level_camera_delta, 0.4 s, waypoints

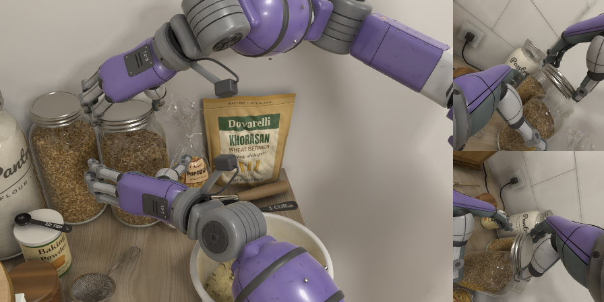R -142 394 613, -22 83 51, -92 -1 -38, 79, tips 15 2 125, 22 98 125, 4 93 125, -12 92 122. L -126 474 586, -22 22 95, 98 6 21, 96, tips 15 27 115, 21 -121 115, 4 -121 116, -13 -122 113. Camera 1583, 1 61 79, 100 -2 0

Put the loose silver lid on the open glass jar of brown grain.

R500500500500500500485t503543494i497467499m502490500r500500500 L494507515500499500500t500500500i500500500m500501500r500500500
